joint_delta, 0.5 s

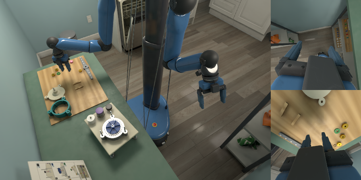R joints 44 4 107 1 -112 -69, 348 -468 90, 0 1 -100, 43 -90 -1, 40. L joints 58 -9 145 0 -109 -18, 254 497 237, 25 40 -88, 66 -73 -15, 94. Torso joints 809. Base. Camera 838 447 930, -52 -35 -78, -52 86 -4

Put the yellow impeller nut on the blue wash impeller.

R652591338496577267496 B500500500
